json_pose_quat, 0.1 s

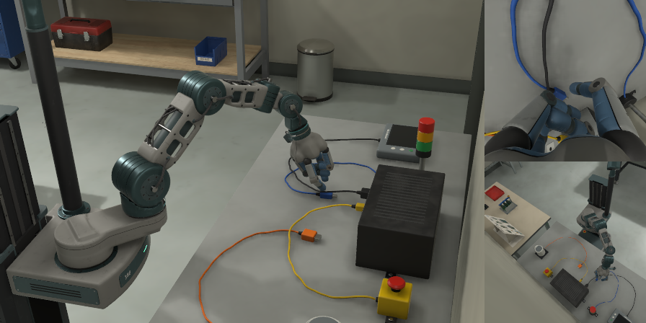R 583 471 884, 40 0 -92, 92 1 40, 0, tips 0 22 128, 24 0 158, 0 -18 95, -24 0 158. Base. Camera 823 -1148 1902, -25 83 -50, 96 26 -4
{"arm": {"position": [0.583, 0.471, 0.884], "rotation": [0.144, 0.688, 0.696, 0.145], "gripper": 0.000, "thumb": [0.000, 0.022, 0.128], "index": [0.024, 0.000, 0.158], "middle": [0.000, -0.018, 0.095], "ring": [-0.024, 0.000, 0.158]}, "base": [0.000, 0.000, 0.000]}

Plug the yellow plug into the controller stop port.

{"arm": {"position": [0.583, 0.461, 0.880], "rotation": [0.143, 0.687, 0.697, 0.146], "thumb": [0.000, 0.028, 0.120], "middle": [0.000, -0.023, 0.095], "ring": [-0.024, 0.000, 0.157]}}
